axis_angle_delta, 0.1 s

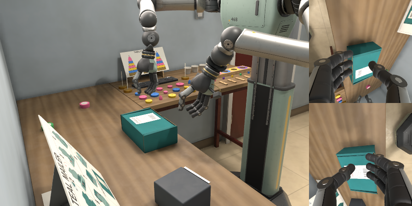R 548 -205 166, 25 5 -97, -95 21 -23, 23, tips 0 -21 145, 23 20 147, 0 20 147, -23 20 147. L 540 83 166, 42 -31 -85, 88 -10 47, 34, tips 0 27 145, 23 -25 147, 0 -25 147, -23 -25 146. Base. Camera 1156 790 566, -51 -77 -37, -82 57 -5

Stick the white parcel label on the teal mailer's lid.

right position: -1.3 -4.5 1.9; rotation: 0.75 0.03 -0.65 3.4; gripper: 3.0; thumb: 0.0 -0.4 0.0; index: 0.0 0.2 0.0; middle: 0.0 0.3 0.0; ring: 0.0 0.4 0.0
left position: 0.0 0.0 0.0; rotation: -0.89 -0.34 0.30 0.1; gripper: 3.4; thumb: 0.0 0.0 0.0; index: 0.0 0.0 0.0; middle: 0.0 0.0 0.0; ring: 0.0 0.0 0.0
base: 0.0 0.0 0.0
